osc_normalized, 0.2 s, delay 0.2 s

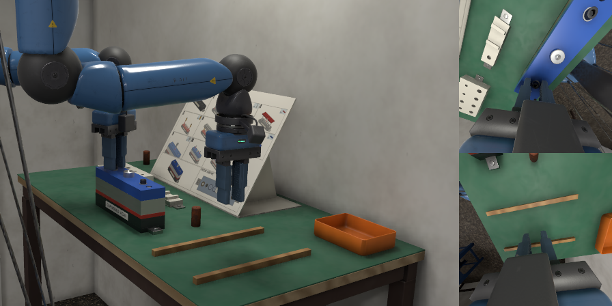R 387 -281 111, 0 0 -100, 100 0 0, 23. L 317 69 106, 1 0 -100, -92 -38 -1, 22. Base. Camera -248 -1121 415, 59 78 -21, 81 -59 4

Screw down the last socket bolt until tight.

[0.000, 0.000, 0.000, 0.000, 0.000, 0.000, 0.51, 0.001, 0.000, 0.002, -0.003, 0.001, 0.699, 0.54, 0.000, 0.000, 0.000]
